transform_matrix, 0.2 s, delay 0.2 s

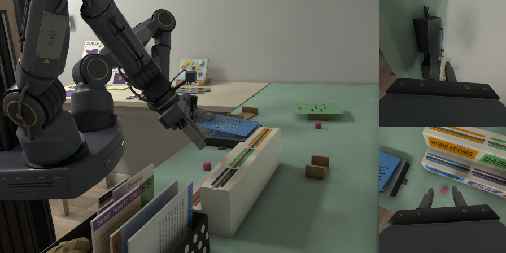R 435 -122 80, 57 3 -82, 6 -100 0, 46. L 454 139 63, 82 -55 -14, 13 -5 99, 12. Base. Camera 496 -1013 390, -9 95 -29, 99 8 -7
right matrix: 0.818 0.055 0.573 0.435 0.048 -0.998 0.029 -0.122 0.574 0.004 -0.819 0.080; gripper: 0.046
left matrix: 0.556 0.133 0.821 0.454 0.831 -0.051 -0.554 0.139 -0.032 0.990 -0.139 0.063; gripper: 0.012
base: 0.000 0.000 0.000

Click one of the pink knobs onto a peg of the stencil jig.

right matrix: 0.817 0.056 0.574 0.435 0.050 -0.998 0.027 -0.122 0.575 0.006 -0.818 0.080
left matrix: 0.555 0.133 0.821 0.451 0.831 -0.052 -0.554 0.140 -0.031 0.990 -0.140 0.063
